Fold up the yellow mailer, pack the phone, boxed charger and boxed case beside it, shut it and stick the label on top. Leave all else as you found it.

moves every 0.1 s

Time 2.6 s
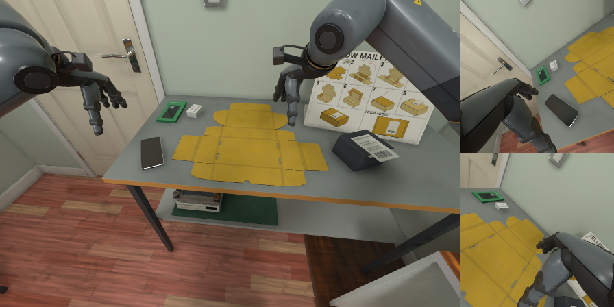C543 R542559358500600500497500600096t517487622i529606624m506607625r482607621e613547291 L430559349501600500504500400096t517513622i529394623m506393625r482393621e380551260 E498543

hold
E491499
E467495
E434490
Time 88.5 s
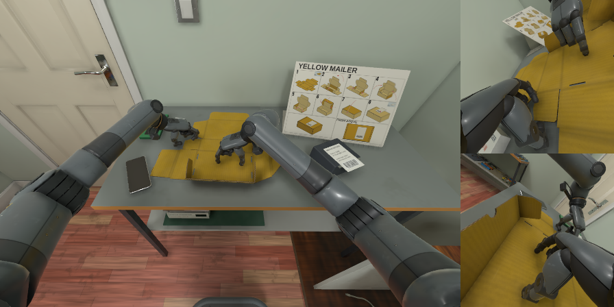C546 R507634367501600500403501524048t517502623i528591626m506544574r487540565e579598292 L458635398512599508416514448024t518482608i526426609m506456575r487460567e417580299 E500547

hold
hold
L501504504
L501505504
hold
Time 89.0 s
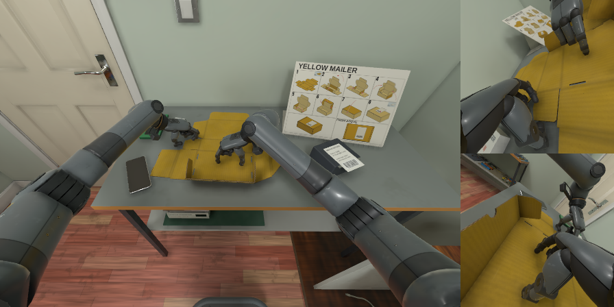C546 R507634367501600500403501524048t517502623i528591626m506544574r487540565e579598292 L458636398512599508416514448024t518482608i526426609m506456575r487460567e418581299 E500547

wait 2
L500504503
L500506503
L501507503
L500503503
R504521500
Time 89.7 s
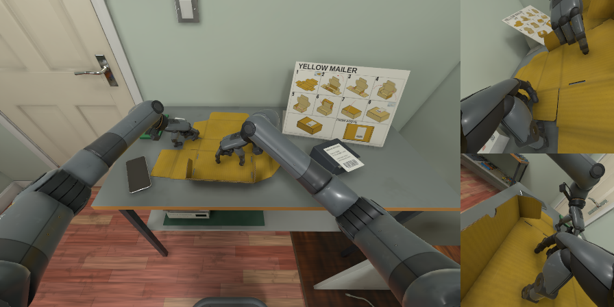C546 R507634368501600500403501524048t517502623i528591626m506544574r487540565e579598292 L457636398512599507416514448024t517482608i526426609m506456575r487460567e418581299 E500547

L501503503
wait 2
L500503503
hold
R501521500499498500500 Lt500500499
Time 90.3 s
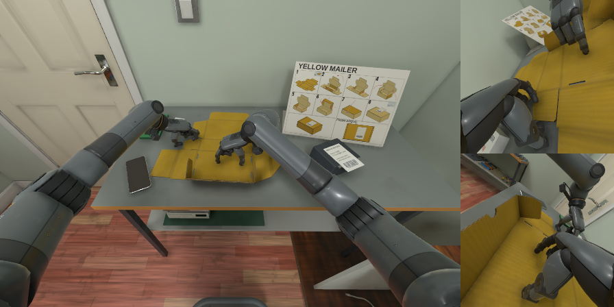C546 R507634368501600500403501524048t517502623i528591625m506544574r487540565e579598292 L458636398512599508416514448024t518482608i526426609m506456575r487460567e418581299 E500547

R497522500499496500500
R495522500499496500500
R495522499499497500500
R496522499499497499500
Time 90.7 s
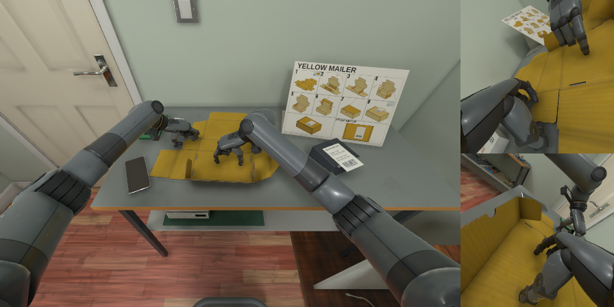C546 R504634368499600501402499520052t520496623i527585626m506544574r487540565e576597294 L457636398512599508416514448024t518481607i526426609m506456575r487460567e417581299 E500547

L498503502t500500501
R498522498
hold
hold
L502504503
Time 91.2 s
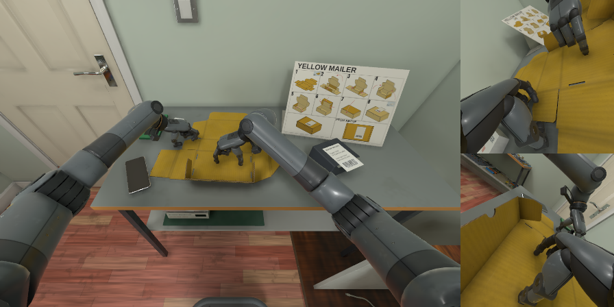C546 R504634368498600501402498519052t520495623i527584626m506544574r487540565e576597294 L457636398512599508416514448024t518482608i526426609m506456575r487460567e417581299 E500547

L505504503500500499500
L506504503500500498500
R499521498 L507504502500500497500
L506505503500501498500t501499499
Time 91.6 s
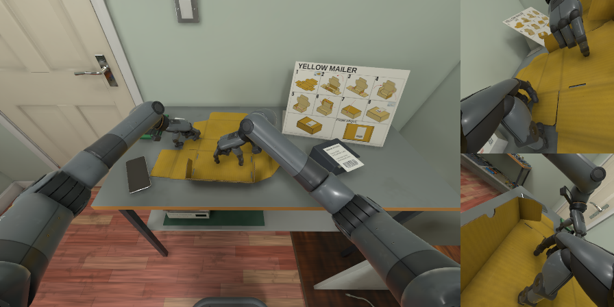C546 R504634368498600501402498519053t520494623i527583626m506544574r487540565e576597294 L459636398514599508416516448026t516483608i526426609m506456575r487460567e417582299 E500547

R499521498 L504506503500501498500
L504505503503500495500t502498499
R500521498 L504504502505500490500t502497499
L504503502506500487500
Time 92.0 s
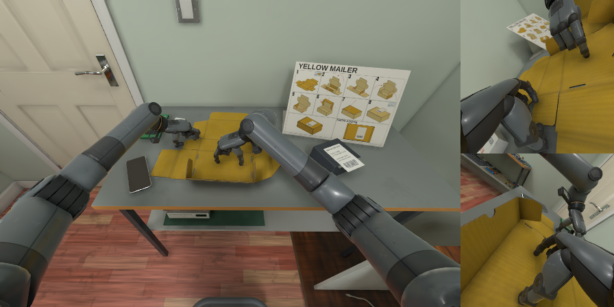C546 R505634368498600501402498519053t520494623i527583626m506544574r487540565e577597294 L459635398521597513417524450026t516483608i526426609m506456575r487460567e416583297 E500547

L505503502507500487500
R500521498498499498500 L505501502507500487500t503496499
L506500501507501487500
L506499502506501487500t504495499
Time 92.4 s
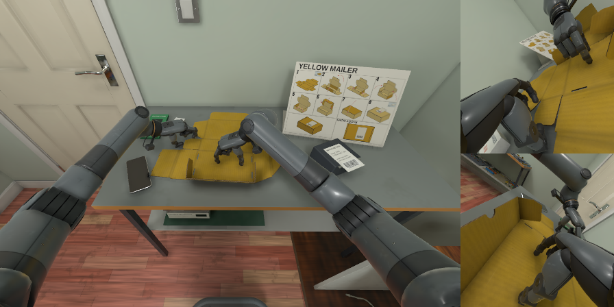C546 R505634368498600500402498520053t519495623i527583626m506544574r487540565e577597294 L459633398537590523423543454026t516484608i526426609m506456575r487460567e415588293 E500547

L507497502506500488500t504494498
L508495502505500489500
L508494502504500491500t505494498
R500521498 L506494502502500494500t504495499
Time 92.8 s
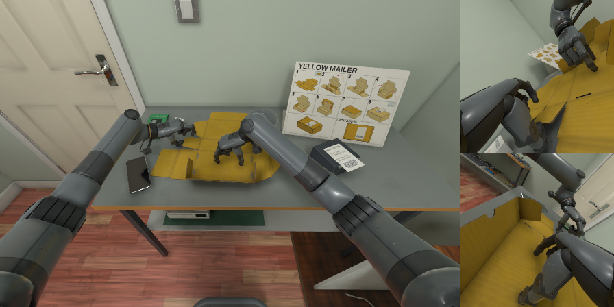C546 R505634368498600500402498520052t519495623i527584626m506544574r487540565e577597294 L459629397548582530430557457024t517482607i526426609m506456575r487460567e415591290 E500547

R499521498 L507494502501500496500t504495500
L507497503
hold
L504504503500500499500t503497501
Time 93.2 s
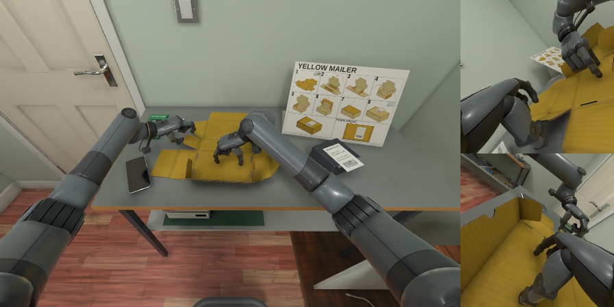C546 R504634368498600500402498520052t519495623i527584626m506544574r487540565e577597294 L460626397551581531431559458023t518480606i526426609m506456575r487460567e414592289 E500547

hold
Lt503498502
L504505502t502498502
L509500500500500498500
L514494498t502499502
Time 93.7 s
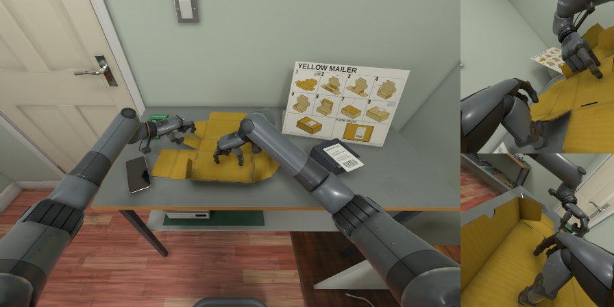C546 R505634368498600500402498520052t519495623i527584626m506544574r487540565e577597294 L461625397551580531432560459023t517480607i526426609m506456575r487460567e414592289 E500547

L521490499
L522488501t501500501
L524493502497499506500
R499521498 L526501503492499512500t499500500
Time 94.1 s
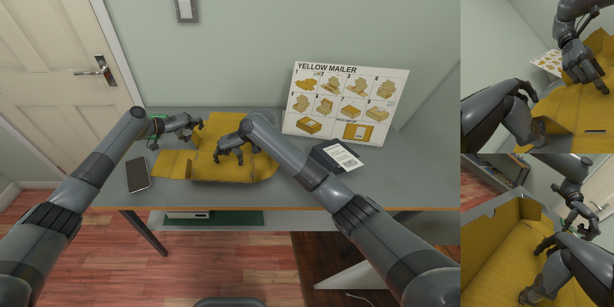C546 R504634368499600500402499520052t519495623i527584626m506544574r487540565e576597294 L470620395549582530430557457022t519480609i526426609m506456575r487460567e412592288 E500547

L530506504490500515500t499501500
L530512503490500516500
L528518503490500517500e514483520
L524523503490500516500t499501500
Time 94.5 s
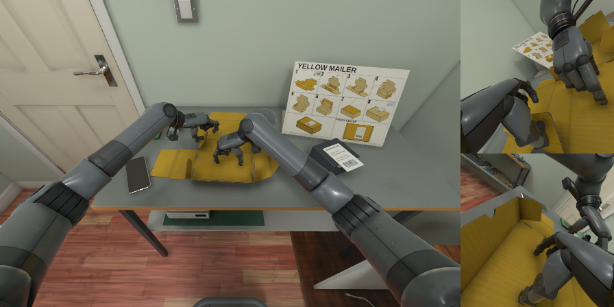C546 R504634368499600500402499520052t519495623i527584626m506544574r487540565e576597294 L483624395528595516419532451023t518481609i526426609m506456575r487460567e417584296 E500547

L518525504492499513500t499501499
L511525504494499510500
R500521498 L506518503497500506500
hold
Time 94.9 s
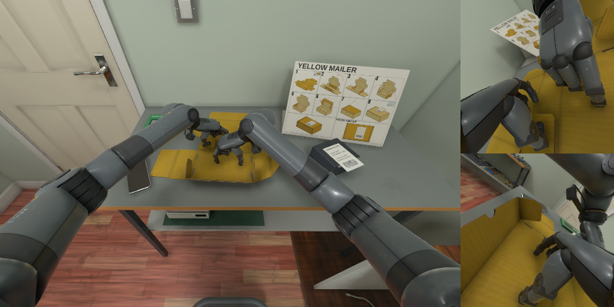C546 R504634368498600500402498520052t519495623i527584626m506544574r487540565e576597294 L488633395512599507416514448024t517482608i526426609m506456575r487460567e424582302 E500547

hold
hold
hold
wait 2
L498504503
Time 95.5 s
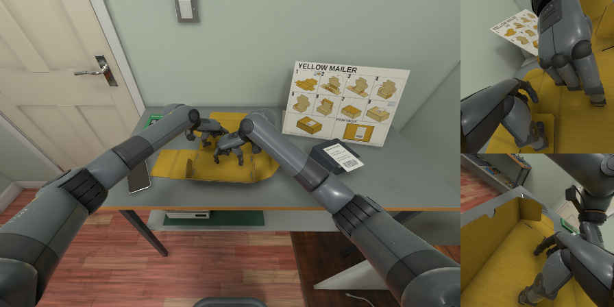C546 R504634368499600500402499520052t519495623i527584626m506544574r487540565e576597294 L489633395512599508416515448024t517482607i526426609m506456575r487460567e425582302 E500547

hold
hold
hold
L493491504499500500500
L487479505
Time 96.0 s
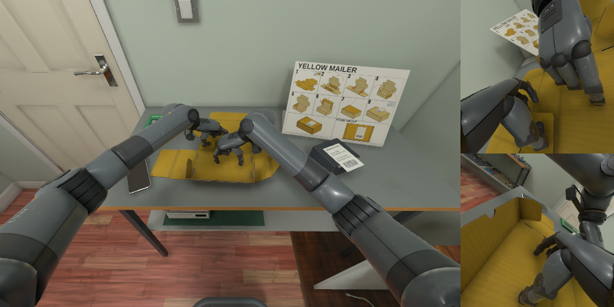C546 R504634368499600500402499520052t519495623i527584626m506544574r487540565e576597294 L487632395512599507416514448024t517482607i526426609m506456575r487460567e424582302 E500547

L483470506t500499500
L480469505
L469475504499501500500t500499500
L459483502t500501500
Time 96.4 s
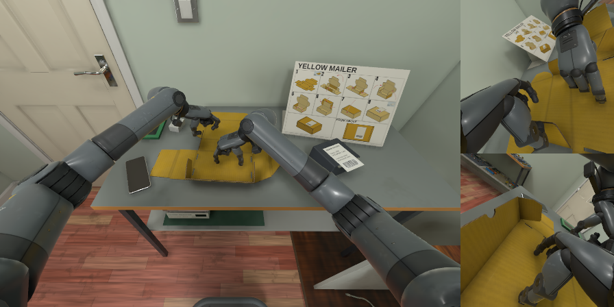C546 R504634368499600500402499520052t519495623i527584626m506544574r487540565e576597294 L478618396512599507415514449024t517481607i526426609m506456575r487460567e417577301 E500547

L454494494499505500500t500501500
L453504485499509500500e475496486
L452509482499511500500
L453512482499510500500
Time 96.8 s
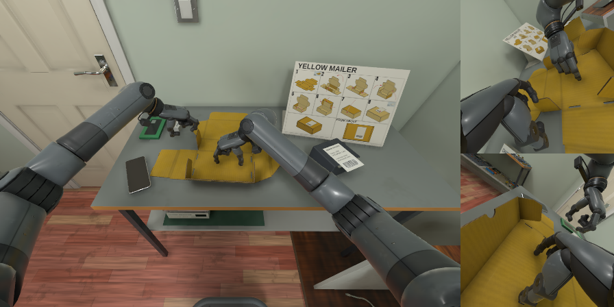C546 R504634368499600500402499520052t519495623i527584626m506544574r487540565e576597294 L458616389512599506410514459024t517482607i526426609m506456575r487460567e407575295 E500547

L455519485499506500500
L455525489498503500500
L458528492
L465529495
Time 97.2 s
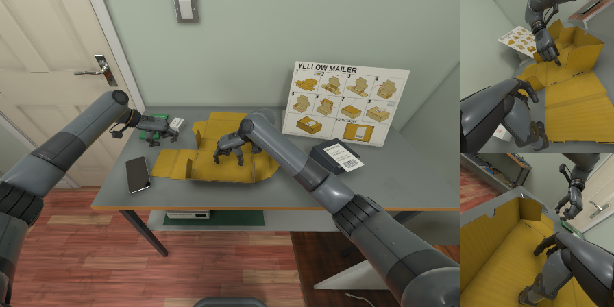C546 R504634368499600500402499520052t519495623i527584626m506544574r487540565e576597294 L439625383513599505408514464024t517482607i526426609m506456575r487460567e401577288 E500547

L481530498
L494529501
L500519503
L500508503500500500500
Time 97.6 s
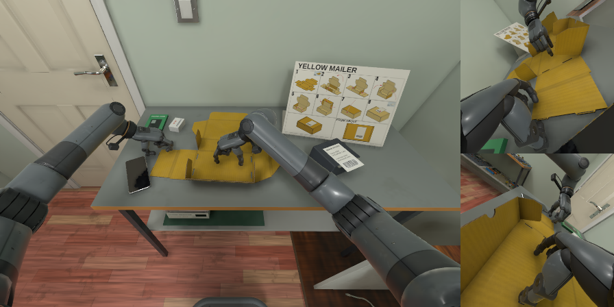C546 R504634368499600500402499520052t519495623i527584626m506544574r487540565e576597294 L434635381513599504408514464024t517482607i526426609m506456575r487460567e402580288 E500547

hold
hold
hold
hold
L500505503
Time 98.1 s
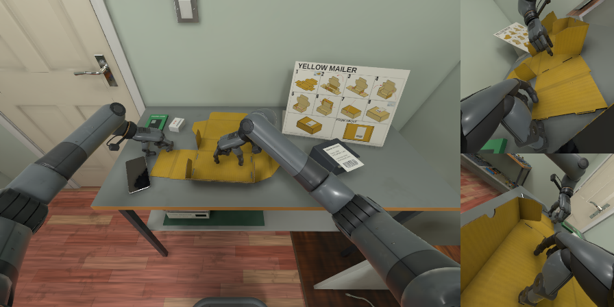C546 R504634368499600500402499520052t519495623i527584626m506544574r487540565e576597294 L434635381513599505408514464024t517482607i526426609m506456575r487460567e402580287 E500547

L499506503
L499507503
L499507503
L499507503
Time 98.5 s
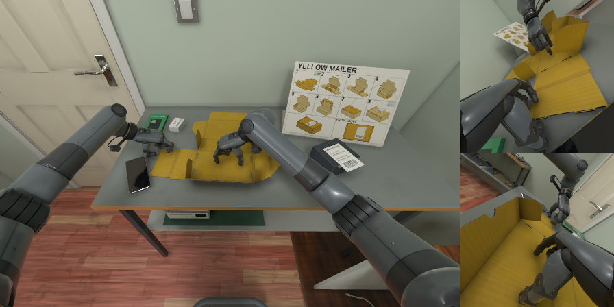C546 R504634368499600500402499520052t519495623i527584626m506544574r487540565e576597294 L434636382513599505408514464024t517482607i526426609m506456575r487460567e402581288 E500547

L499503503
Lt500500501
hold
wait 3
L501503502
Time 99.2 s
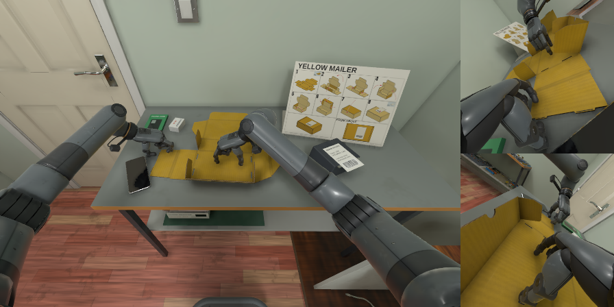C546 R504634368499600500402499520052t519495623i527584626m506544574r487540565e576597294 L434636382513599505408514464024t517482608i526426609m506456575r487460567e402581288 E500547

L505503502500500499500
L509504502500500497500
L510504502500500497500
L509505502500500498500t500499500
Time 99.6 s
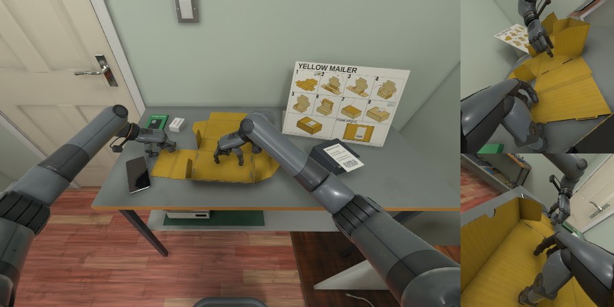C546 R505634368498600500402498520052t519495623i527584626m506544574r487540565e577597294 L437636381515599506408516464026t516483608i526426609m506456575r487460567e403582287 E500547

L508506502500500498500
L506506503501500497500
L505505503502501492500t503496499
L505504502503501487500
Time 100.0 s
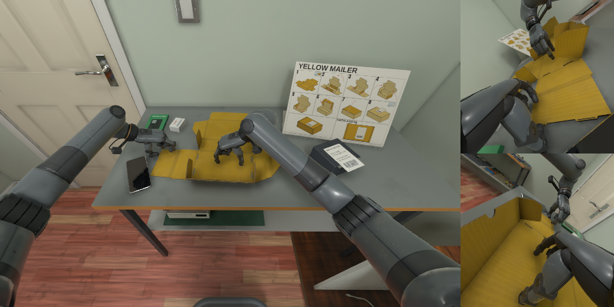C546 R505634368498600500402498520053t519495623i527584626m506544574r487540565e577597294 L437635381521597509409523465027t516484608i526426609m506456575r487460567e403583286 E500547

L505504502504500486500t503495498
R500521498 L506503502505500485500
L506502502505500485500t503494499
L507500502504500485500t504494499
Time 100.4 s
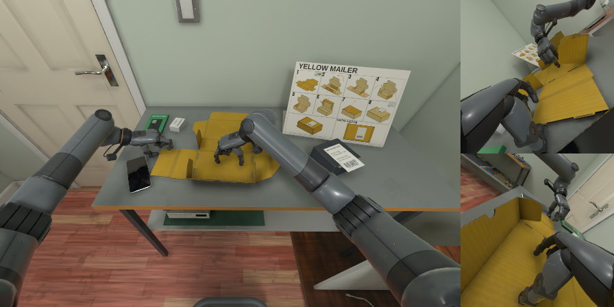C546 R505634368498600500402498520053t519495623i527584626m506544574r487540565e577597294 L437633381539591516415542467027t515484608i526426609m506456575r487460567e403586284 E500547

L507499502504501486500t504493498
L508497502504501487500
L509495503503500489500t505492498
R500521498 L507494502502500491500
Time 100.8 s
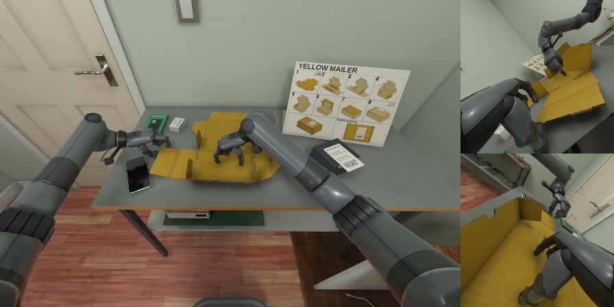C546 R505634368498600500402498520053t519495623i527584626m506544574r487540565e577597294 L437629381552583521423556470025t517483607i526426609m506456575r487460567e404588283 E500547

R499521498 L507494502501500493500t504493499
L508495502t504493499
hold
L507502503
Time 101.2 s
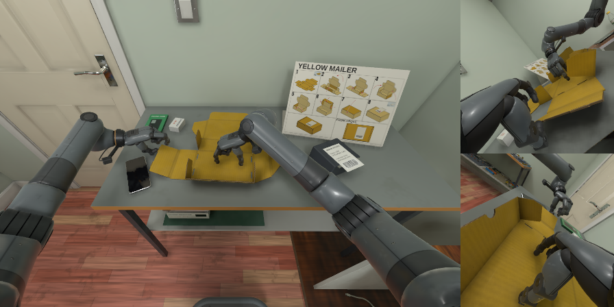C546 R505634368498600500402498520053t519495623i527584626m506544574r487540565e577597294 L438626381555581522425559471023t517480606i526426609m506456575r487460567e404589282 E500547

Lt504495501
hold
L508503502500500498500t503496502
L513497501500500497500t503497502
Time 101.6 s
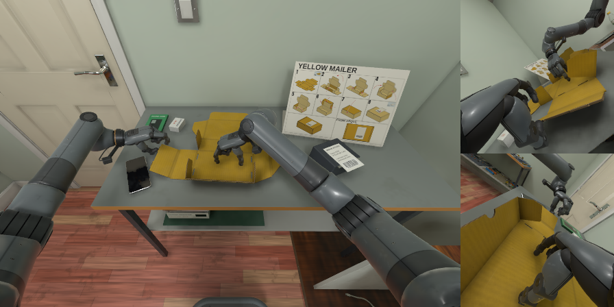C546 R505634368498600500402498520053t519495623i527584626m506544574r487540565e577597294 L438625381556580522425560471022t517480606i526426609m506456575r487460567e404589282 E500547

L518493501500500496500
L523494501501500493500t504497502
L521492501503500492500t502499501
L518488501502500494500t500500501
